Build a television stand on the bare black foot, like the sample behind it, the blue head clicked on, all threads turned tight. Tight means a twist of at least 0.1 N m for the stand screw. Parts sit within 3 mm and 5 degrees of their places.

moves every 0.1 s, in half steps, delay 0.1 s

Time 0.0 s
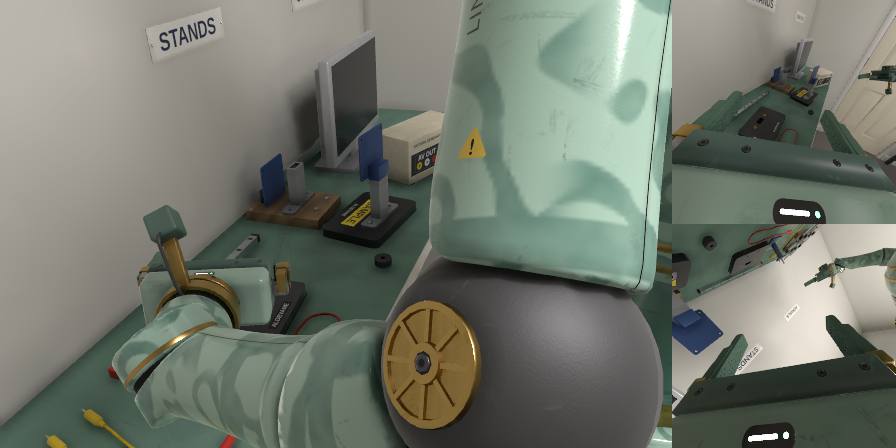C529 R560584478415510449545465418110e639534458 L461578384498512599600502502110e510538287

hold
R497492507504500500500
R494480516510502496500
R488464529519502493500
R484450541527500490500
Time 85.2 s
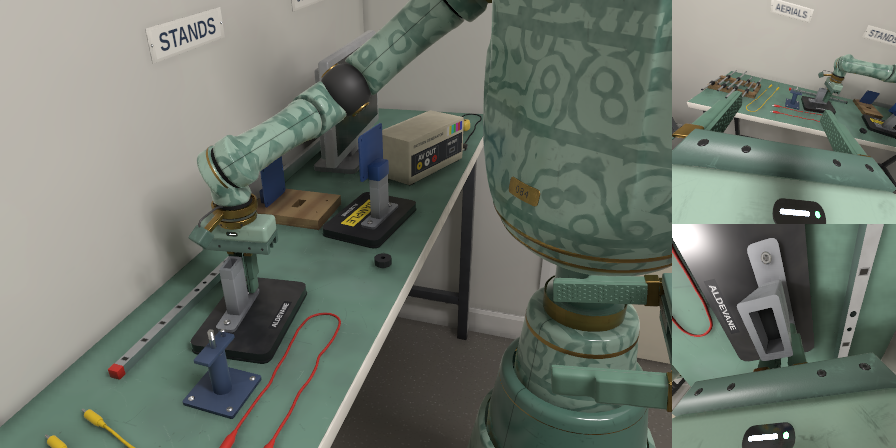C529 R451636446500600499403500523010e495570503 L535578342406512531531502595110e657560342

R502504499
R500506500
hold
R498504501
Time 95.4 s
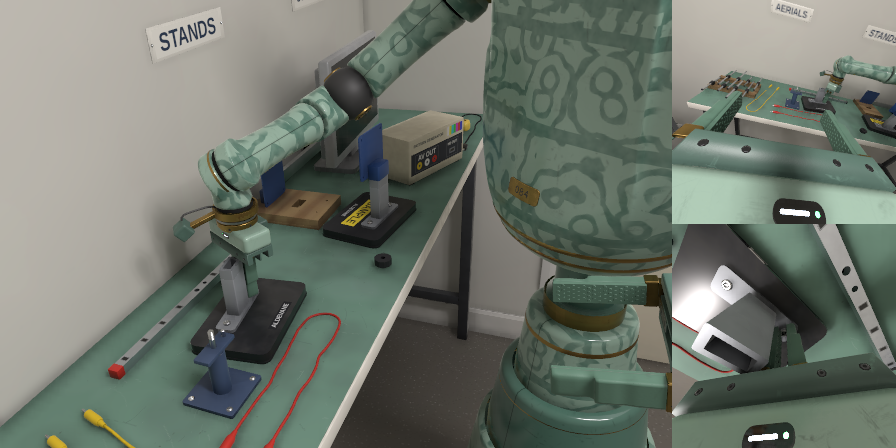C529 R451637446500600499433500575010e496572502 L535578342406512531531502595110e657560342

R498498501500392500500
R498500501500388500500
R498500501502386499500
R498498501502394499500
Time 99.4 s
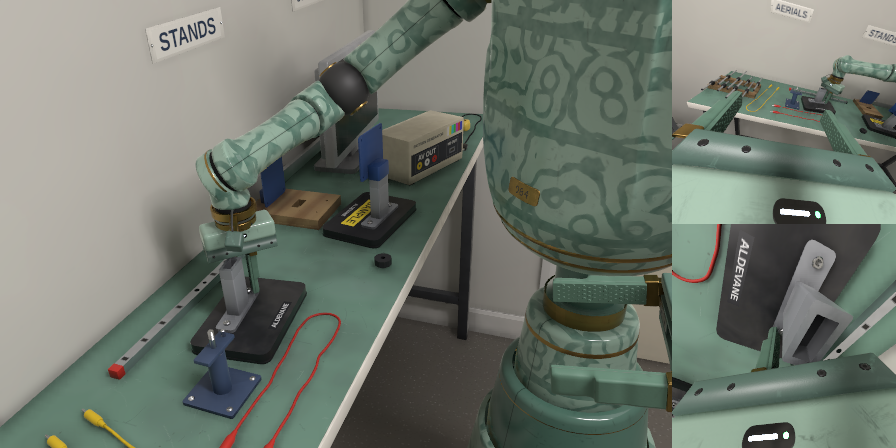C529 R451637446501600500408501462014e494570503 L535578342406512531531502595110e657560342

R500498500500546500486
R502498499500592500500
R502498499500612500500
R502498499500612500500
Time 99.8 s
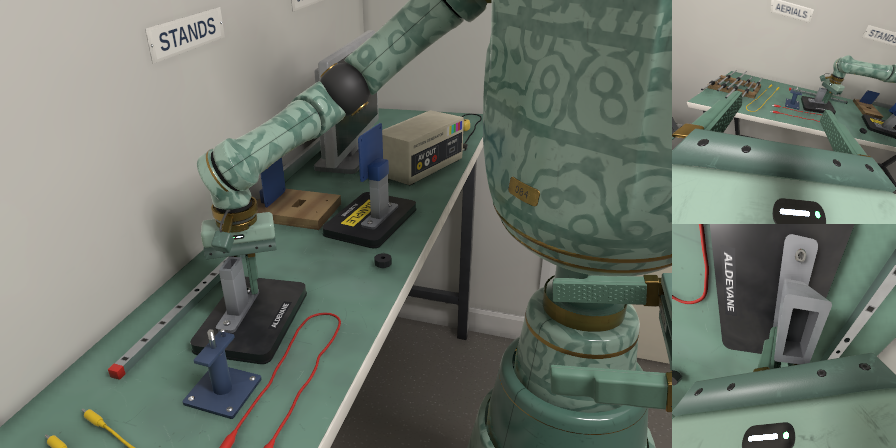C529 R451637446500600499400500493010e495570503 L535578342406512531531502595110e657560342

R502498499500614500500
R502498499500608500500
R502498499500566500500
R502498499500516500510
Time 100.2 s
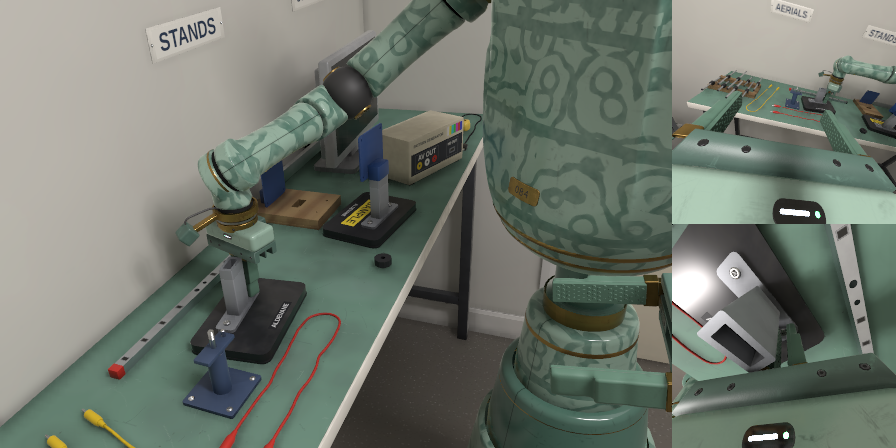C529 R451637446500600500421500561010e496572502 L535578342406512531531502595110e657560342

R500498500500458500504
R500498500500412500500
R498500501500390500500
R498500501500386500500
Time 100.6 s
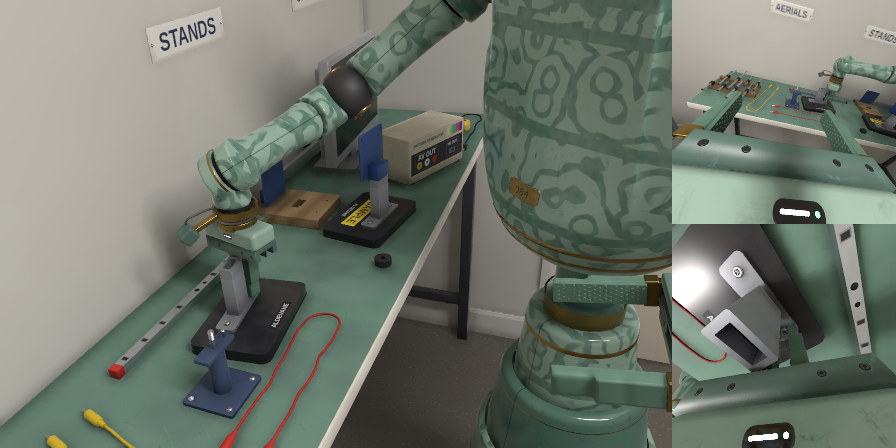C529 R451637446500600500413500550014e495571502 L535578342406512531531502595110e657560342

R498500501500388500500
R498500501500396500500
R499500503500432500500
R501498502500482500486
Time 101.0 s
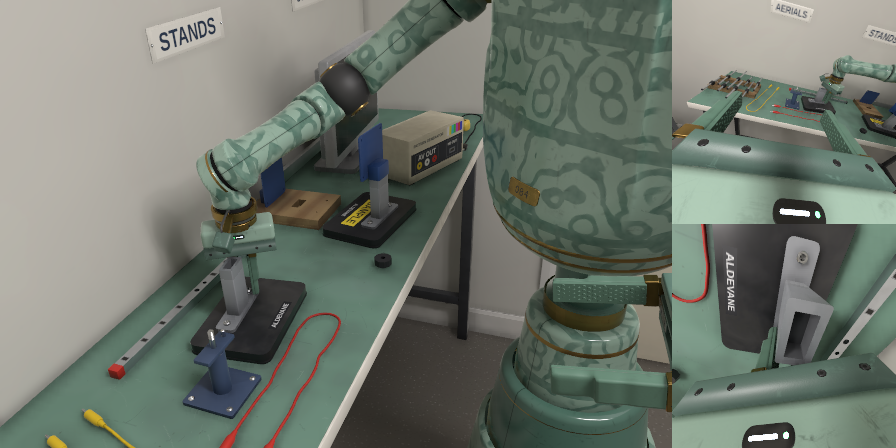C529 R451637446500600500404500472014e494570503 L535578342406512531531502595110e657560342

R502498499500542500500
R502500499500590500500
R502500499500610500500
R502500499500612500500
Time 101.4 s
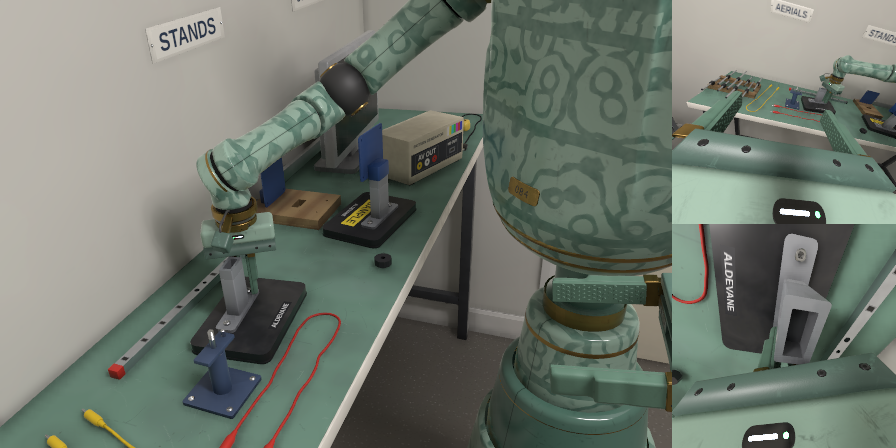C529 R451637446501600500402500483010e495570503 L535578342406512531531502595110e657560342

R502500499500612500500
R502498499498606501500
R502498499498568501500
R502498499500518500510
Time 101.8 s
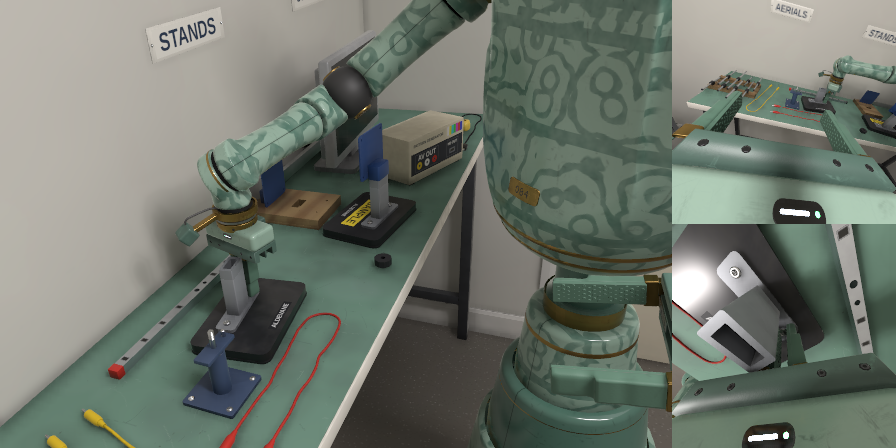C529 R451637446500600500426501567010e496572503 L535578342406512531531502595110e657560342

R500498500500458500504
R500498500500412500500
R498500501500392500500
R498500501500386500500
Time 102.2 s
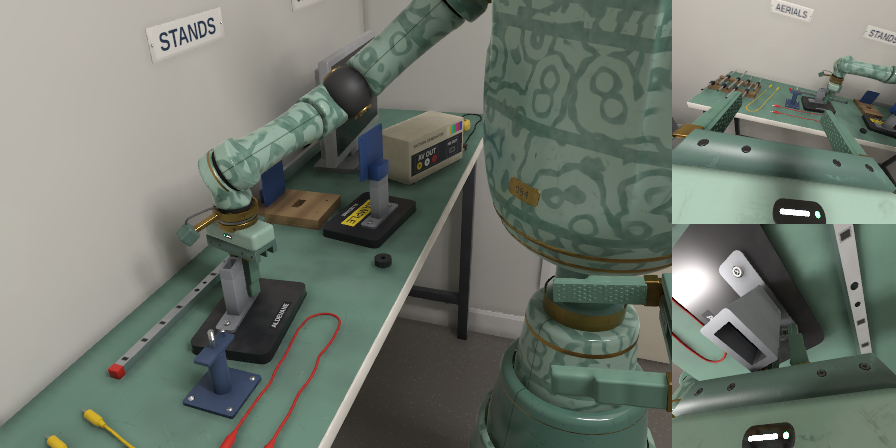C529 R451637446500600499414501550014e495571503 L535578342406512531531502595110e657560342

R498500501500386500500
R498500501500394500500
R498500501500432500500
R500498500500482500487
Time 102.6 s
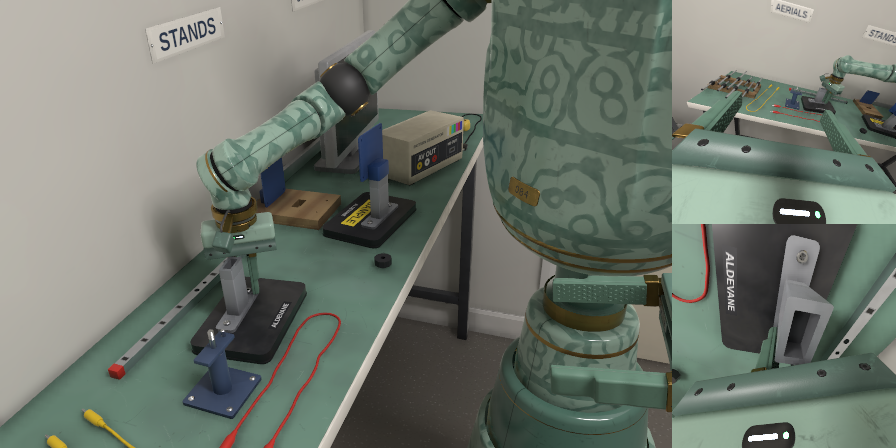C529 R451637446501600500404500472014e494570503 L535578342406512531531502595110e657560342

R500498500500542500500
R502498499500588500500
R502498499500608500500
R502498499500614500500
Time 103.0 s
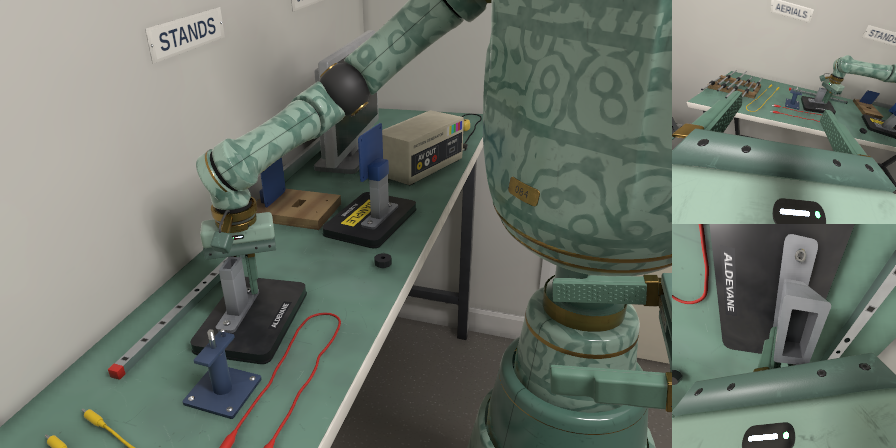C529 R451637446501600500400501493010e495570503 L535578342406512531531502595110e657560342

R502498499500614500500
R502498499500606500500
R502498499500566500500
R502498499500518500510
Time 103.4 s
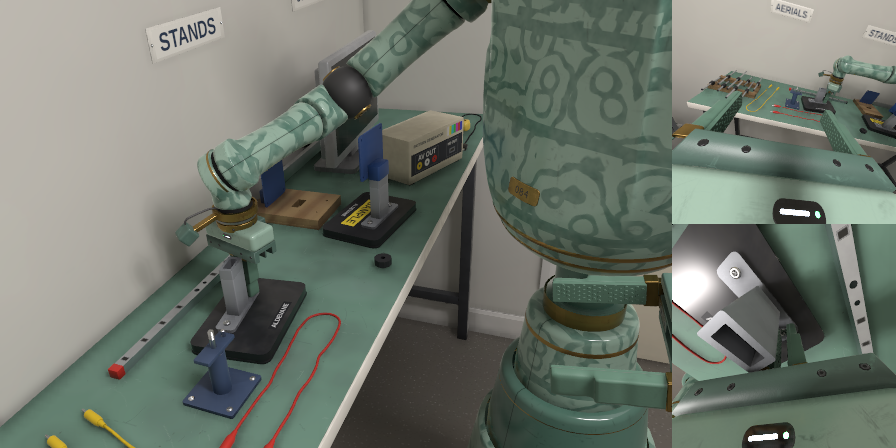C529 R451637446500600500420501561010e496572502 L535578342406512531531502595110e657560342

R500498500500458500504
R500498500500412500500
R498500501500390500500
R498500501500386500500
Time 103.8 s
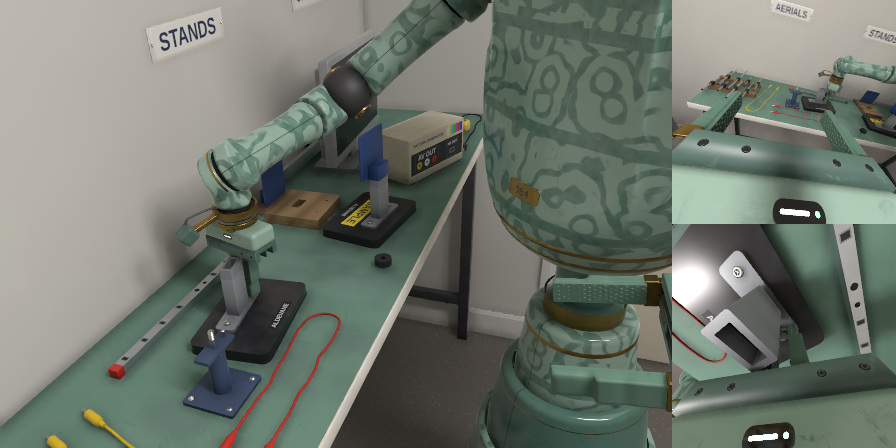C529 R451637446500600500413501550014e495571502 L535578342406512531531502595110e657560342

R499500503500388500500
R499500503500396500500
R500500500500434500500
R499498498500474500500
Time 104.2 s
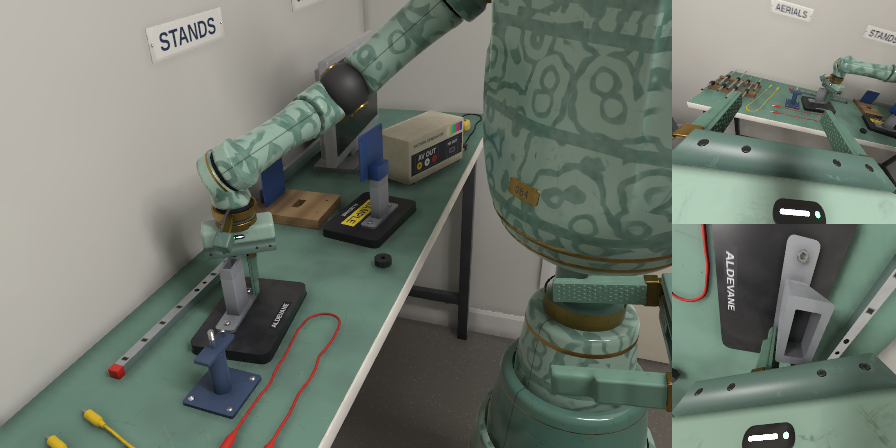C529 R451637446501600500404500472014e494570503 L535578342406512531531502595110e657560342

hold
hold
R501500502500548500486
R503500501500594500500
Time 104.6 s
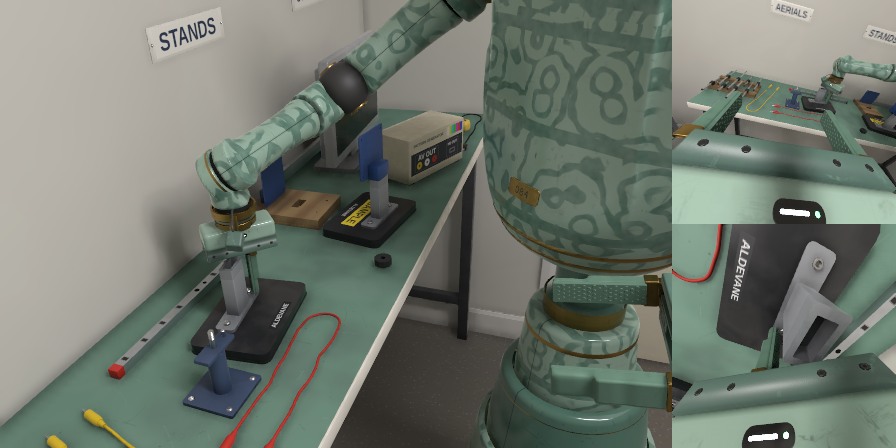C529 R451637446501600500408500461014e494570503 L535578342406512531531502595110e657560342

R503500501500612500500
R503500501500612500500
R503500501500612500500
R503500501500606500500
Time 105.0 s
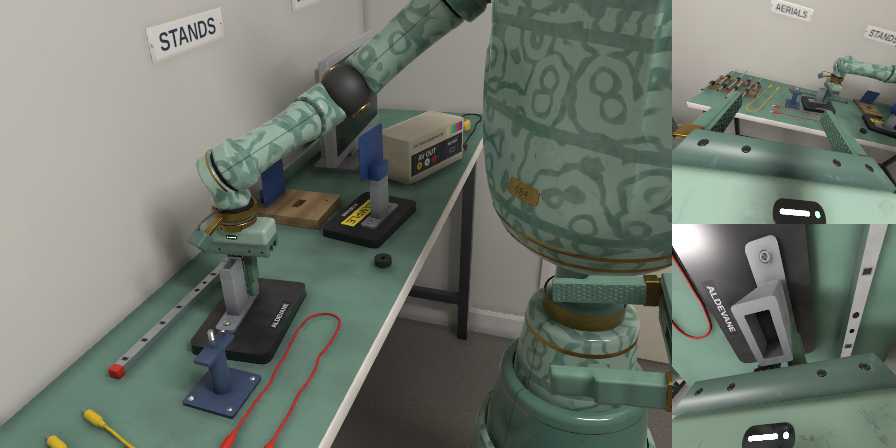C529 R451637446500600499406501534010e495571503 L535578342406512531531502595110e657560342

R503500501500566500500
R503500501500518500510
R503500501500458500504
R500498500500412500500
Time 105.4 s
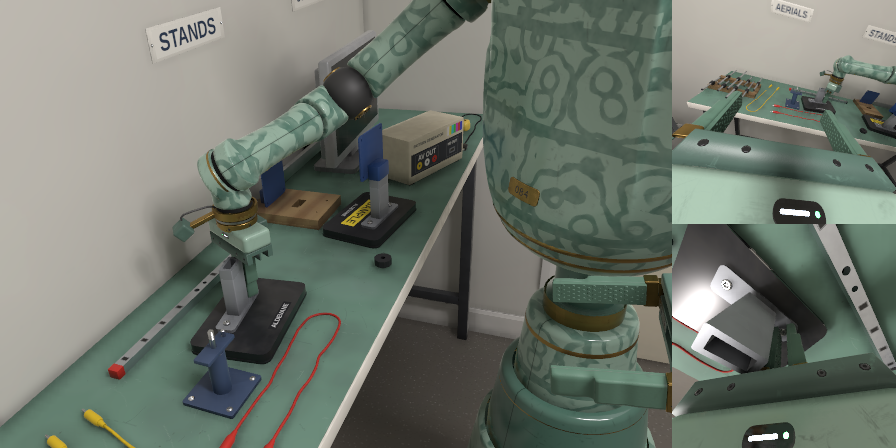C529 R451637446500600499433501574020e496572502 L535578342406512531531502595110e657560342

R497498499500390500500
R496500500500386500500
R498500501500388500500
R499498503500394500500
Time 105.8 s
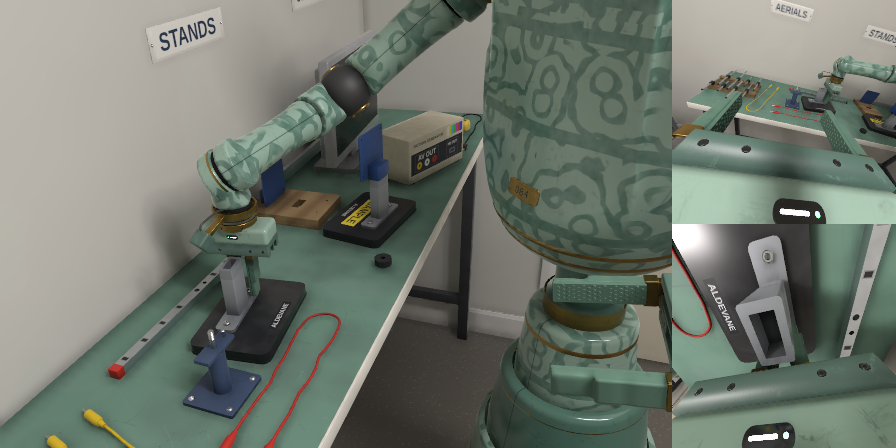C529 R451637446501600499401501511014e495570503 L535578342406512531531502595110e657560342

R500498500500434500500
R500500500500482500486
R502500499500542500500
R503500501500588500500
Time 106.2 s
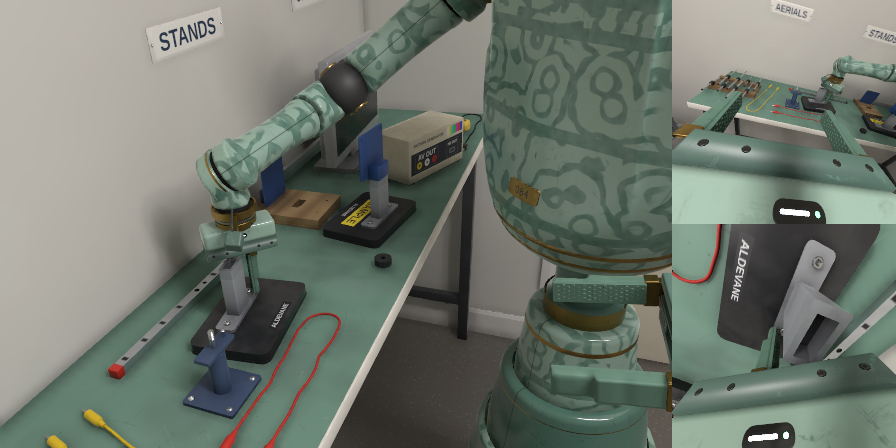C529 R451637446501600500407500463010e494570503 L535578342406512531531502595110e657560342

R503500501500610500500
R503500501500614500500
R503500501500612500500
R504500500500606500500
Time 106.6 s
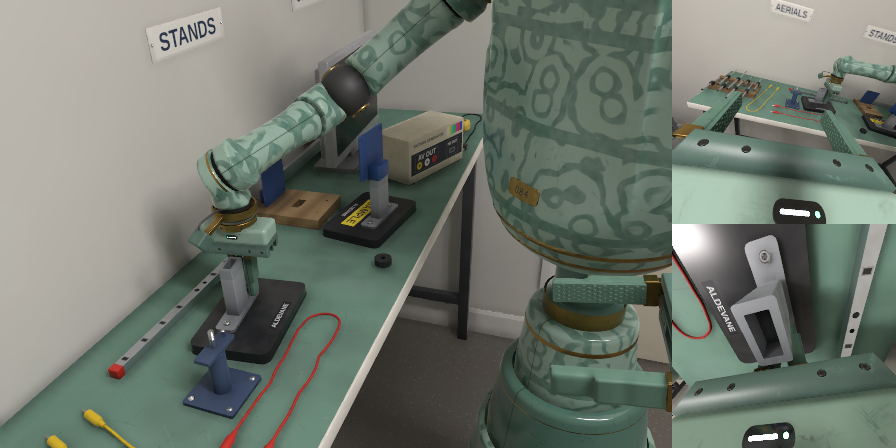C529 R451637446500600499406501534010e495571503 L535578342406512531531502595110e657560342

R503500501500566500500
R503500501500518500510
R503500501500458500504
R500498500500412500500
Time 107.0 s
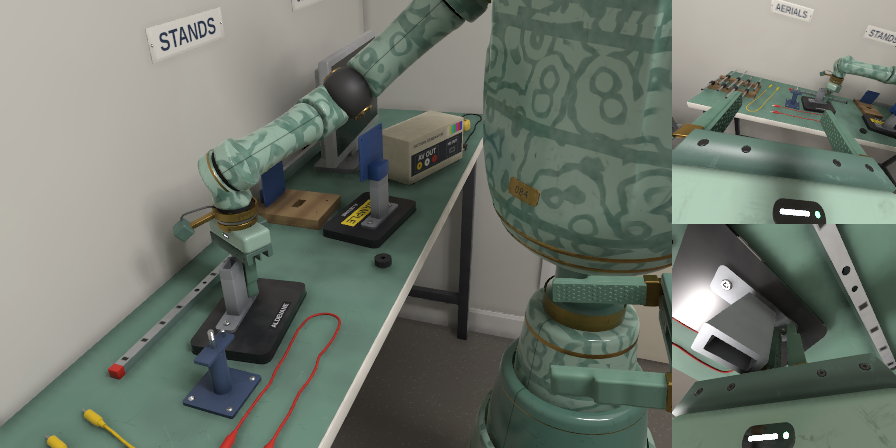C529 R451637446500600500433500574014e496572502 L535578342406512531531502595110e657560342

R498498501500390500500
R498500501500386500500
R498500501500386500500
R498498501500394500500
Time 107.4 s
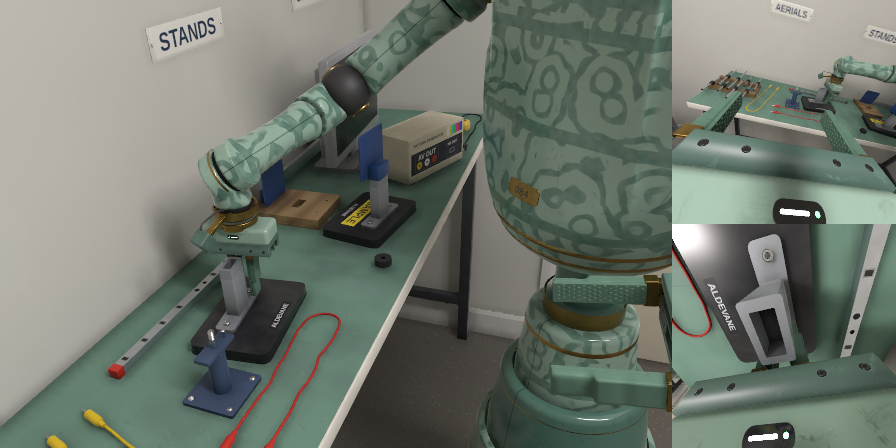C529 R451637446500600499401500511014e495571503 L535578342406512531531502595110e657560342

R498498501500434500500
R500500500500482500486
R502500499500542500500
R502500499500588500500
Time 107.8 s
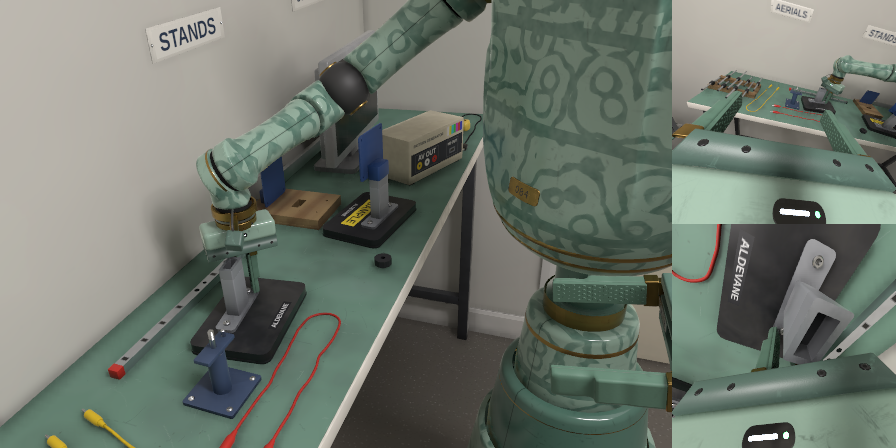C529 R451637446500600499407500463010e494570503 L535578342406512531531502595110e657560342

R502500499500610500500
R502500499500614500500
R502500499500614500500
R502500499500606500500
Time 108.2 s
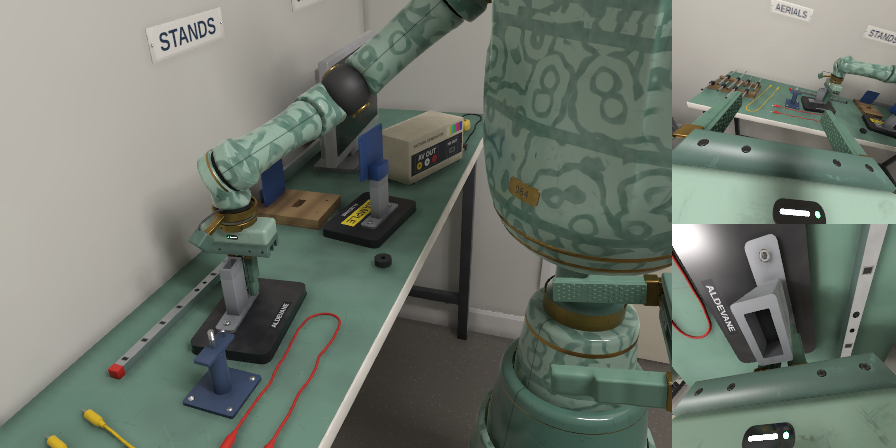C529 R451637446500600500406500534010e495571503 L535578342406512531531502595110e657560342

R502498499500566500500
R502498499500518500510
R500498500500458500504
R500500500500412500500
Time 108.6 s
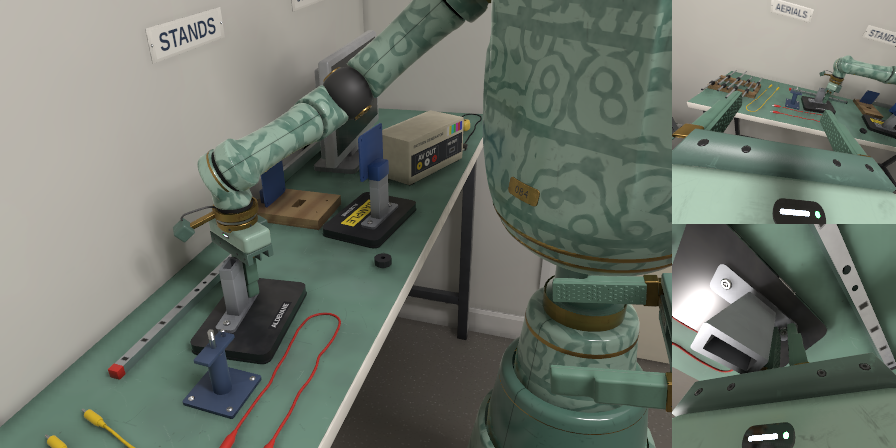C529 R451637446500600500433500575012e496572502 L535578342406512531531502595110e657560342

R498500501500390500500
R498500501500386500500
R497500502500386500500
R498500501500394500500
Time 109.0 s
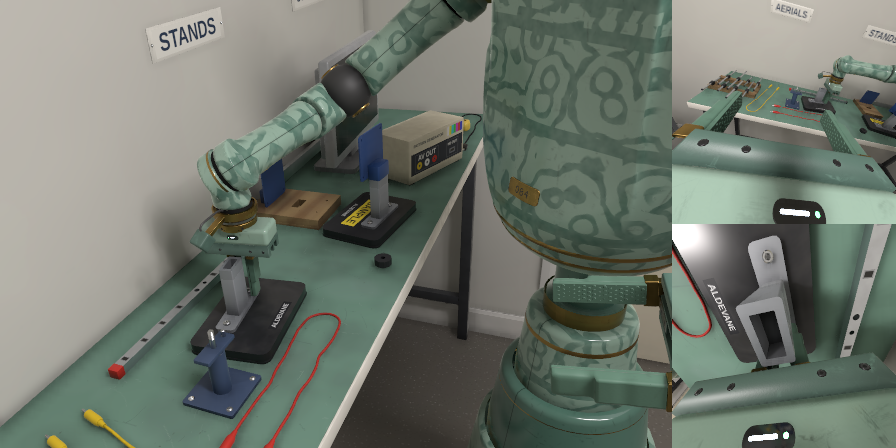C529 R451637446500600500401500511014e495570503 L535578342406512531531502595110e657560342

R500498500500434500500
R500498500500476500500
hold
hold
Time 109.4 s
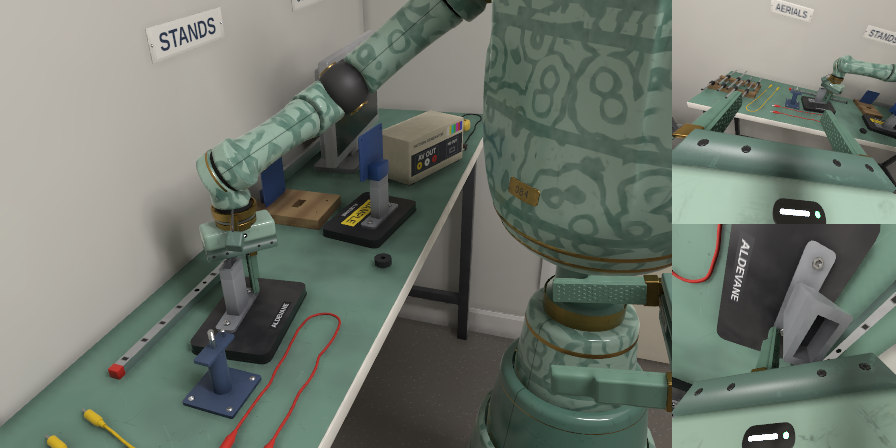C529 R451637446500600500408500462014e494570503 L535578342406512531531502595110e657560342

R500500500500546500487
R503500501500592500500
R503500501500612500500
R503500501500614500500
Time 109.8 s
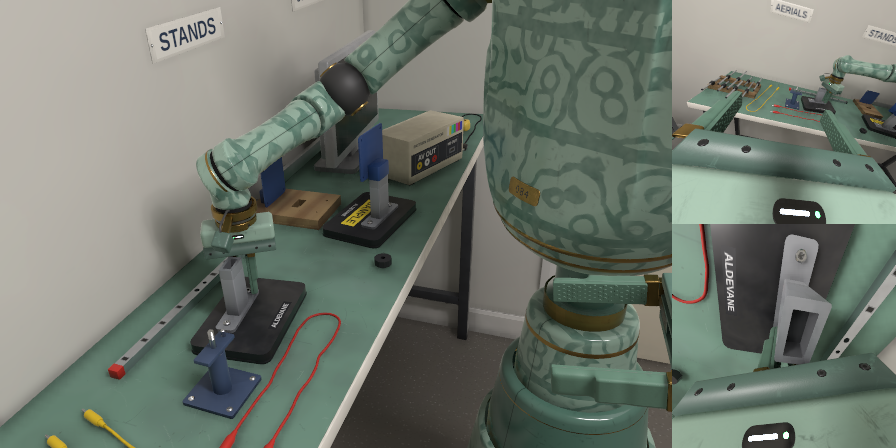C529 R451637446500600500402500482010e494570503 L535578342406512531531502595110e657560342

R502500499500614500500
R502500499500606500500
R502500499498568501500
R502500499500518500510
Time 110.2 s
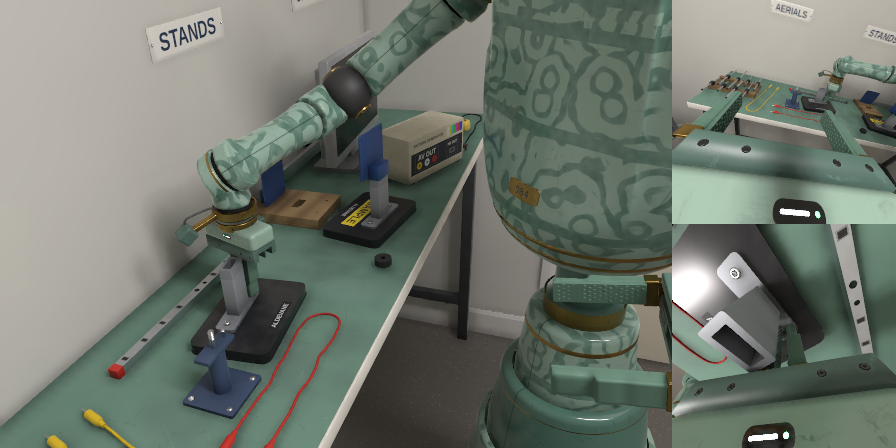C529 R451637446501600500426501568010e496571502 L535578342406512531531502595110e657560342

R500500500500458500504
R500500500500410500500
R498498501500390500500
R498498501500388500500
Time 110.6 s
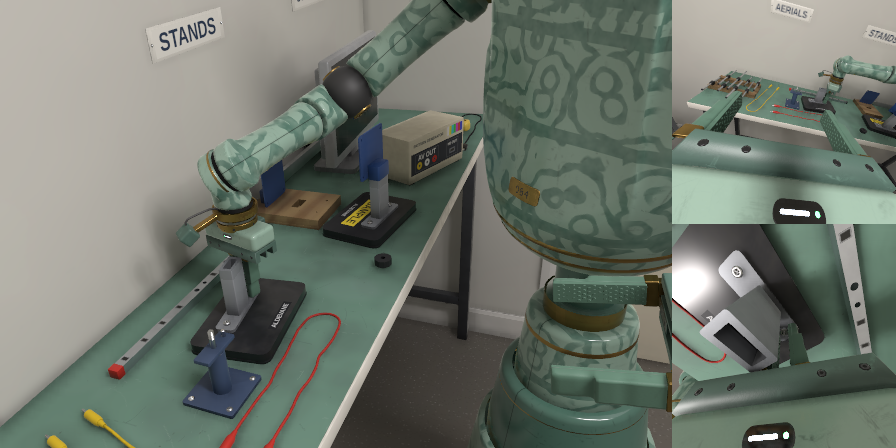C529 R451637446500600500413501550014e495571502 L535578342406512531531502595110e657560342

R498500501500386500500
R498500501500394500500
R498498501500434500500
R500500500500482500486
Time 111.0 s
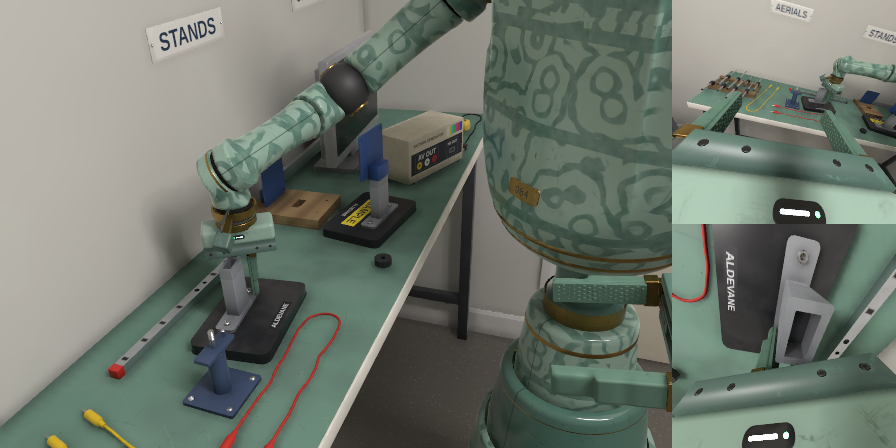C529 R451637446500600500402500480014e494570503 L535578342406512531531502595110e657560342

R503500501500542500500
R503500501500588500500
R503500501500610500500
R503500501500614500500
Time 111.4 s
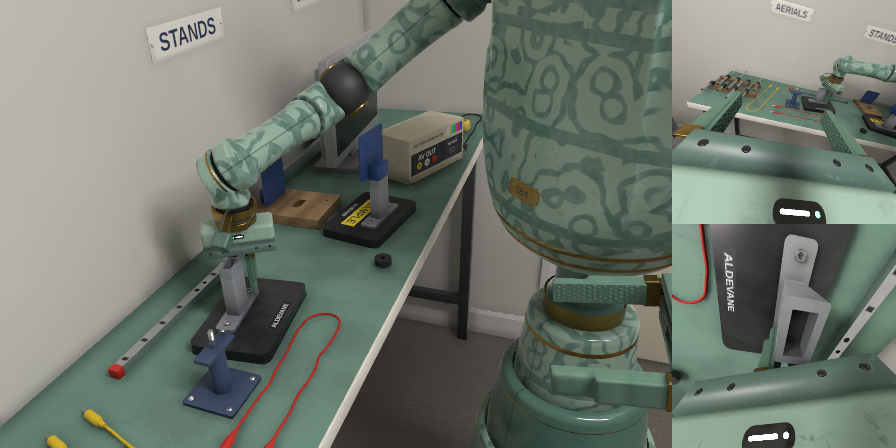C529 R451637446500600500400500493010e494570503 L535578342406512531531502595110e657560342

R502500499500614500500
R503500498500606500500
R502500499500566500500
R502500499500518500510
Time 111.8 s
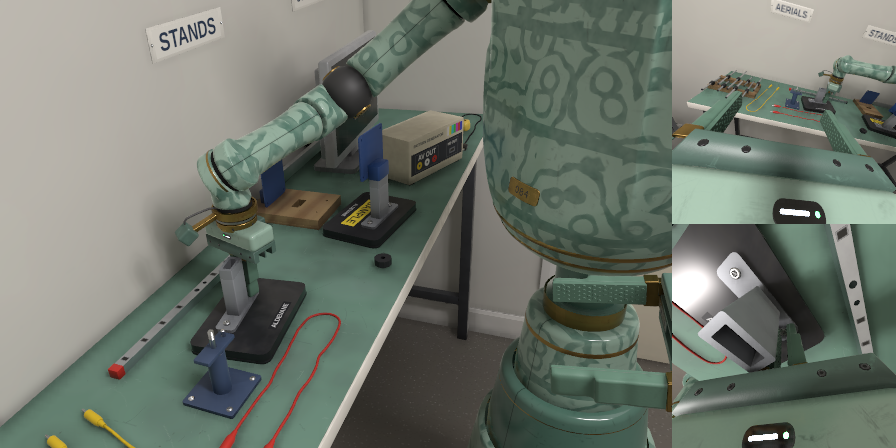C529 R451637446500600500426500568010e496571502 L535578342406512531531502595110e657560342

R502500499500458500504
R501500502500412500500
R499498503500390500500
R498498501500386500500
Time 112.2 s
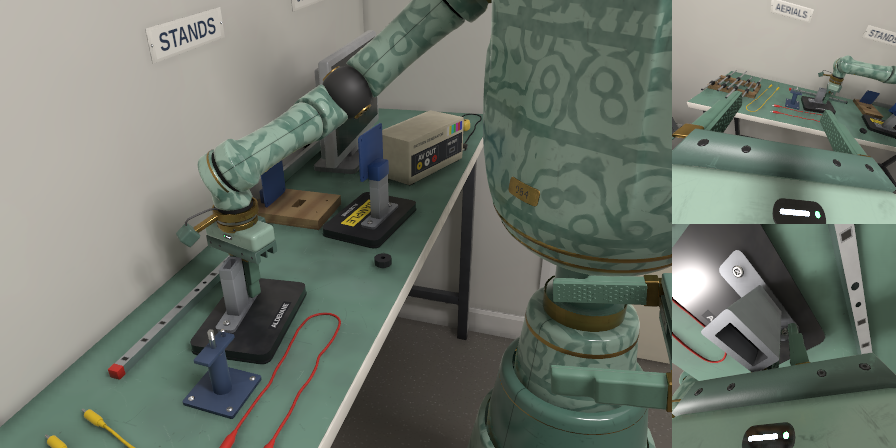C529 R451637446500600500414501550014e495571502 L535578342406512531531502595110e657560342

R497500499500388500500
R498500501500394500500
R498500501500432500500
R498500501500482500486
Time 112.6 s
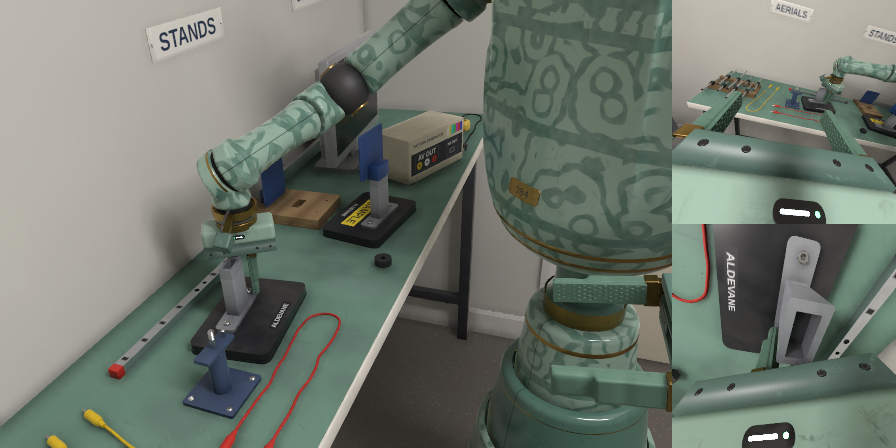C529 R451637446500600500402500481014e494570503 L535578342406512531531502595110e657560342

R500498500500542500500
R503498501500588500500
R503498501500610500500
R502498499500614500500
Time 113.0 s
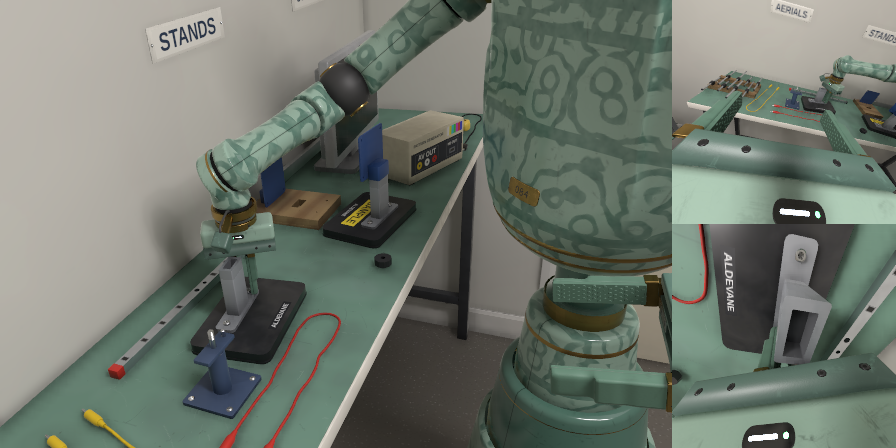C529 R451637446501600500402500483010e494570503 L535578342406512531531502595110e657560342

R503498498500614500500
R503498498500606500500
R502498499500566500500
R502498499500518500510
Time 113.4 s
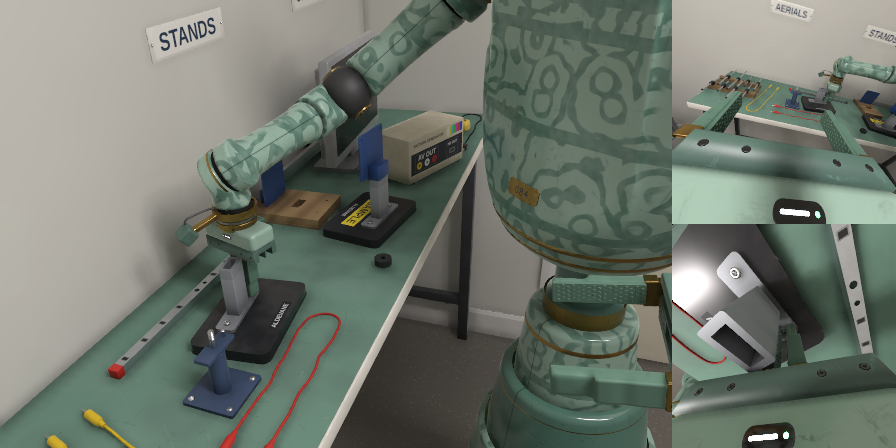C529 R451637446501600500426501567010e496571502 L535578342406512531531502595110e657560342

R500498500500458500504
R500500500500412500500
R499500503500392500500
R499500503500386500500
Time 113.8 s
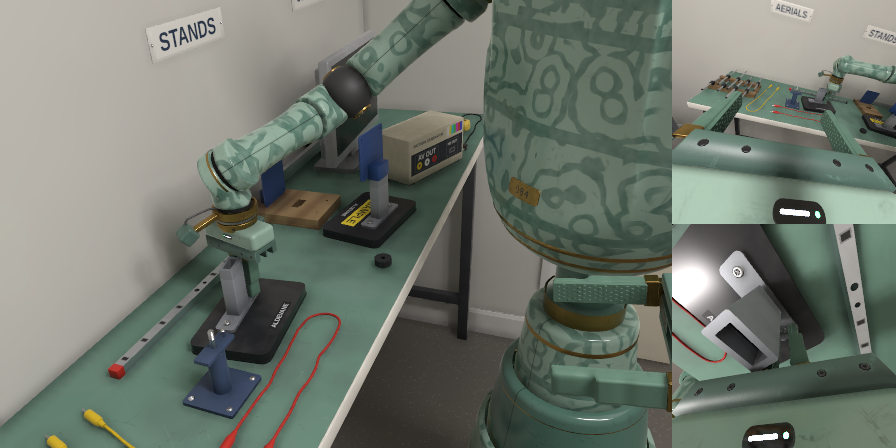C529 R451637446501600500414501550014e495571502 L535578342406512531531502595110e657560342

R498500501500386500500
R498500501500394500500
R498498501500432500500
hold
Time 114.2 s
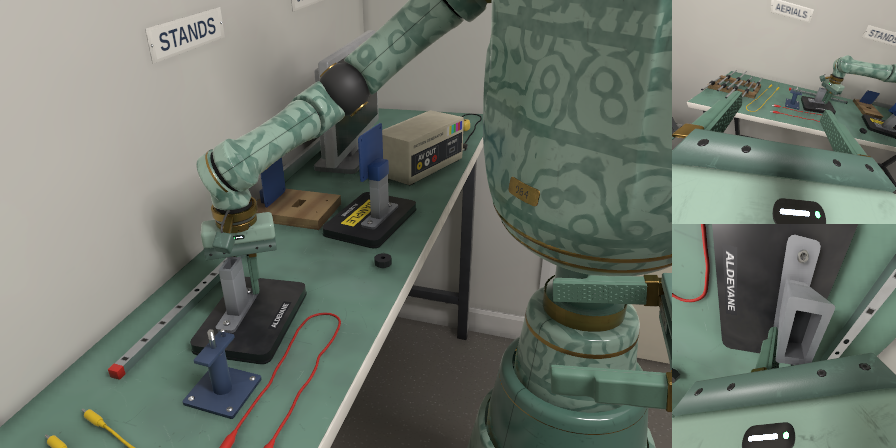C529 R451637446500600500402500480014e494570503 L535578342406512531531502595110e657560342

hold
hold
R502500499500546500487
R503500501500592500500
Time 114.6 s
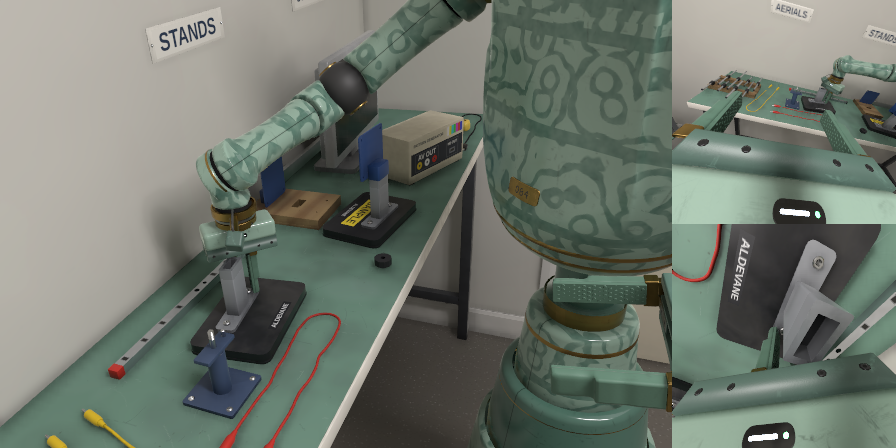C529 R451637446500600500408500461014e494570503 L535578342406512531531502595110e657560342

R503500501500612500500
R503500501500614500500
R503500501500614500500
R502500499500606500500
